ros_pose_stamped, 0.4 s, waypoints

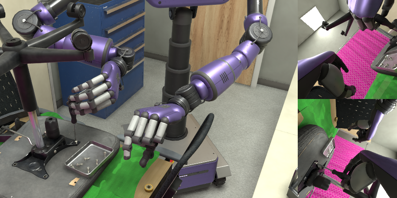R 536 -648 917, 20 -96 -22, 98 19 6, 26, tips 27 55 218, 37 107 219, 7 108 219, -21 102 213, -48 106 191. L 812 -475 846, 55 -51 -66, -27 64 -72, 45, tips 27 -33 218, 27 -132 220, 11 -76 130, -17 -70 116, -37 -68 104. Camera 1647 -705 1605, -81 26 -52, 29 96 2
right_pose: {position: {x: 0.5358, y: -0.6482, z: 0.9166}, orientation: {x: 0.511, y: 0.588, z: -0.380, w: 0.498}}
right_gripper: {position: 0.0257}
right_thumb: {thumb_x: 0.0268, thumb_y: 0.0551, thumb_z: 0.2178}
right_index: {index_x: 0.0372, index_y: 0.1066, index_z: 0.2195}
right_middle: {middle_x: 0.0067, middle_y: 0.1075, middle_z: 0.2188}
right_ring: {ring_x: -0.0214, ring_y: 0.1022, ring_z: 0.2128}
right_little: {little_x: -0.0478, little_y: 0.1056, little_z: 0.1914}
left_pose: {position: {x: 0.8115, y: -0.4746, z: 0.8460}, orientation: {x: -0.240, y: 0.878, z: -0.350, w: 0.219}}
left_gripper: {position: 0.0447}
left_thumb: {thumb_x: 0.0266, thumb_y: -0.0328, thumb_z: 0.2179}
left_index: {index_x: 0.0267, index_y: -0.1315, index_z: 0.2197}
left_middle: {middle_x: 0.0106, middle_y: -0.0759, middle_z: 0.1297}
left_ring: {ring_x: -0.0174, ring_y: -0.0705, ring_z: 0.1157}
left_little: {little_x: -0.0370, little_y: -0.0678, little_z: 0.1043}

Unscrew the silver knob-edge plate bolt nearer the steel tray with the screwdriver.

right_pose: {position: {x: 0.5346, y: -0.6474, z: 0.9125}, orientation: {x: 0.512, y: 0.588, z: -0.381, w: 0.497}}
right_gripper: {position: 0.0108}
right_thumb: {thumb_x: 0.0295, thumb_y: 0.0826, thumb_z: 0.2089}
right_index: {index_x: 0.0360, index_y: 0.0880, index_z: 0.2134}
right_middle: {middle_x: 0.0074, middle_y: 0.0989, middle_z: 0.2153}
left_pose: {position: {x: 0.8115, y: -0.4745, z: 0.8459}, orientation: {x: -0.240, y: 0.878, z: -0.350, w: 0.219}}
left_thumb: {thumb_x: 0.0266, thumb_y: -0.0327, thumb_z: 0.2178}
left_index: {index_x: 0.0265, index_y: -0.1311, index_z: 0.2196}
left_middle: {middle_x: 0.0106, middle_y: -0.0759, middle_z: 0.1293}
left_ring: {ring_x: -0.0176, ring_y: -0.0712, ring_z: 0.1153}
left_little: {little_x: -0.0367, little_y: -0.0683, little_z: 0.1039}
